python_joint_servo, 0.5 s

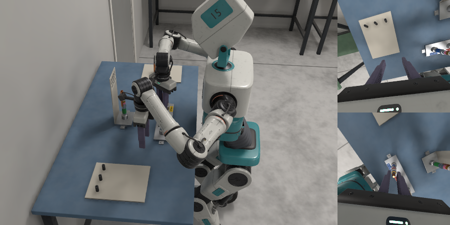R joints 107 -6 -79 88 -73 99 -142, 328 104 1015, 0 0 -100, 85 -53 0, 22. L joints 114 75 -83 113 -71 115 -138, 352 368 1047, 0 0 -100, 0 -100 0, 61. Torso joints 304. Base. Camera 78 1370 2008, 13 -77 -62, -98 -18 1
right.servo_j([1.859, -0.097, -1.383, 1.537, -1.282, 1.733, -2.474])
right.gripper.move(0.022)
left.servo_j([1.997, 1.307, -1.449, 1.967, -1.243, 2.010, -2.403])
left.gripper.move(0.061)
torso.move(0.304)
base.move(0.000, 0.000, 0.000)

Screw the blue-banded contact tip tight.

right.servo_j([1.850, -0.099, -1.374, 1.537, -1.293, 1.743, -2.593])
right.gripper.move(0.000)
